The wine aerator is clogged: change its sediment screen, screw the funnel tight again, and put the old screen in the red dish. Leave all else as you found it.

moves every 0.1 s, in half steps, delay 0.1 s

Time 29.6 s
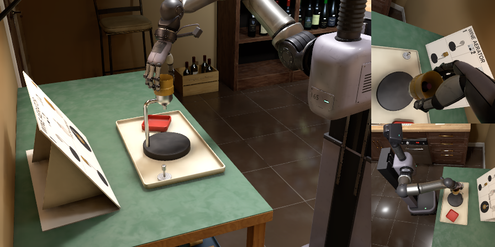C527 R483611537509599512440515422064t513501605i518578605m504577606r489578602e545554599

R498496498498632502500e511472477
R498496498500644502500
R498496496500654502500e518422401
R500498498500658502500
R498498500500660502500e501448371
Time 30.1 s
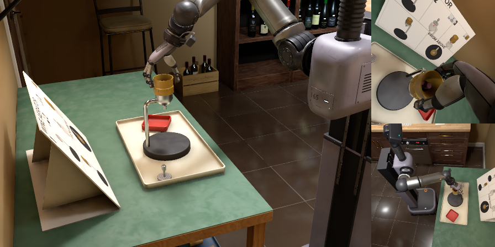C527 R483611536515599500401515503064t513501605i518578605m504577606r489578602e548547593

R498500502500662502500
R500498500502662502500e481484371
R502498498502660502500
R504498498502660502500
R504500498502660500500
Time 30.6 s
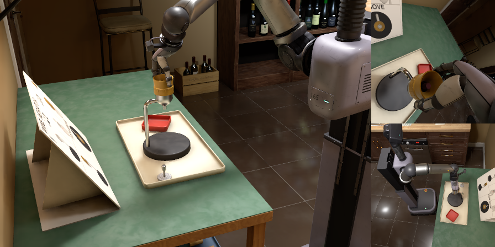C527 R482611537506599487460514590064t513501605i518578605m504577606r489578602e547540568

R504498498502660500500
R504498498502658500500
R506498499502658500500e468544430
R506500499500658500500e477544423
R504498497500648500500e485540422
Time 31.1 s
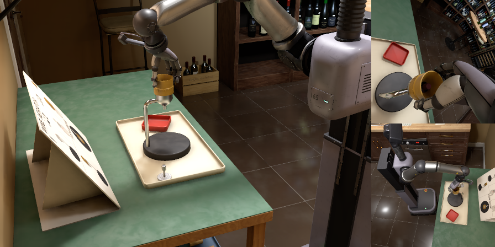C527 R482612537492599490564513576064t513501605i518578605m504577606r489578602e539547551

R503496492500604502500
R501494492500556502500
hold
hold
hold
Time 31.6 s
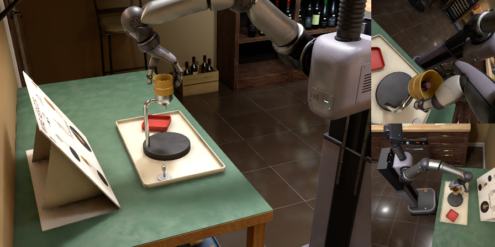C527 R482611537487599496595514529064t513501605i518578605m504577606r489578602e537552541

Rt500501500r500499500
Rt500505500i500495500m500495500r500495500e501504492
R502498500500498500500
R502498500500496500500t500505500i500495500m500495500r500495500e504504484
R502498498500490500500t499505500i500501500m500500499r500495500e506502485
R502498498500478500500i500501500m500501500r500495500e508500485
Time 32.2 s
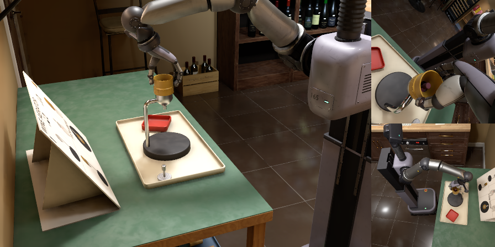C527 R482611537487599496594514530056t513506605i518575605m503574606r489573602e537553540

R502498498500460500500t500507500i500495500m500498499r500497500
R502498500500422500500t501522497i500484499m500492499
R502498500500386500500t502536491i499475497m500487498
R502498498500358500500t502540488i499474496m500487498
R502496498500344500500t502540487i499473496m501485498r500498500
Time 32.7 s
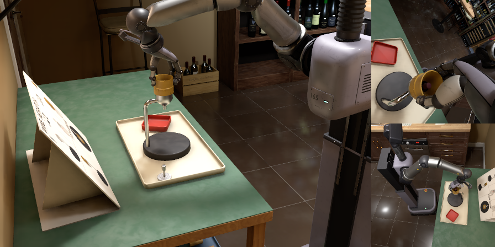C527 R481611537490599490571514569051t514509605i518573605m503573605r489569602e541551537

R502496498500340500500t502540487r500497500e574438517
R502496498500338500500m501484498
R502496498500338502500e567438562
R502498498500338502500
R502498498500338502500r500494499
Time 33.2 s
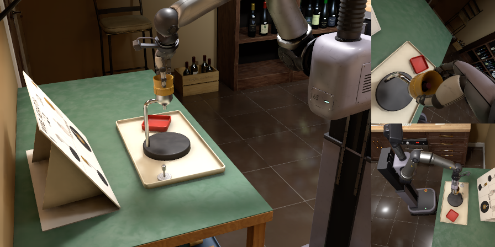C527 R482611536505599487471514595051t514510605i518573605m503573605r489567602e554540540

R502498498500342500500e527464628
R502498498498360500500
R502498496498380500500t500541486r501498500
R504498497498398500500e502500583
R504498497498404500500e515496528
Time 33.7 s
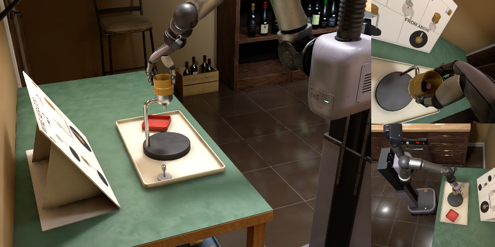C527 R482611536514599497405514527050t515510605i518573605m503572605r489565602e560533562

R502498496498406500500e517494496
R502498498498404502500e508498497
R502498498498400502500i499473495r500496499e489506523
R502498498500386500500e468520563
R502498498500370500500
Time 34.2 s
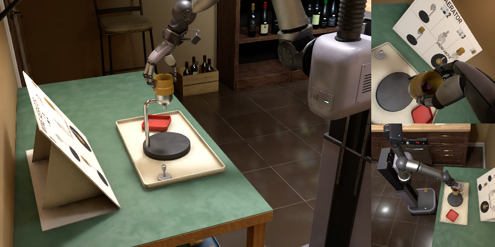C527 R482611536513599505409514462050t513510605i518573605m503573605r489566602e561533566

R502498498500354500500e423564620
R502498498500346500500
R502498498500342500500
R502498498500340500500
R502498500500340500500
